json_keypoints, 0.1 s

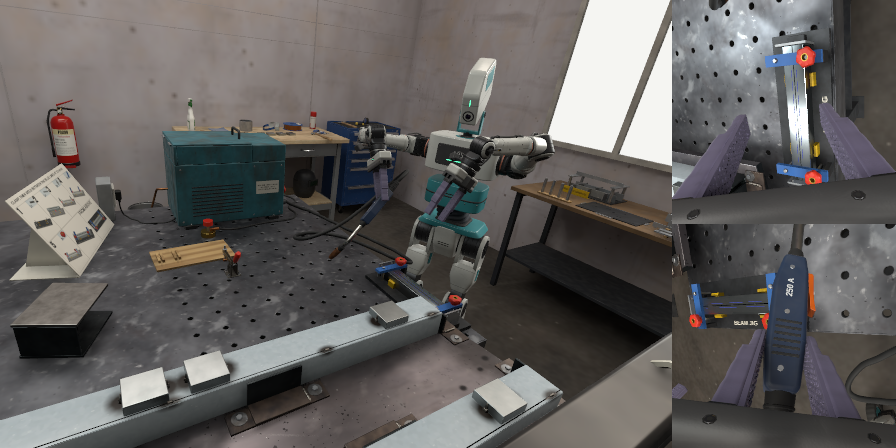R 641 -99 270, 31 41 -86, -53 -67 -51, 39. L 677 126 287, 35 -29 -89, -85 31 -43, 75. Base. Camera 1863 505 719, -77 -50 -39, -58 81 10
{"right": {"points": [604.2, -148.0, 372.6, 657.2, -78.9, 285.0, 625.5, -118.8, 254.5]}, "left": {"points": [635.1, 160.5, 393.7, 637.2, 141.0, 266.1, 717.8, 111.6, 307.4]}, "base": [0.0, 0.0, 0.000]}

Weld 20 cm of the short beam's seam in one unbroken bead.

{"right": {"points": [604.9, -148.0, 374.6, 652.8, -85.1, 281.9, 630.1, -113.3, 260.6]}, "left": {"points": [635.8, 161.0, 393.2, 637.7, 141.3, 265.6, 718.4, 111.9, 306.9]}, "base": [-22.3, 0.0, -0.004]}
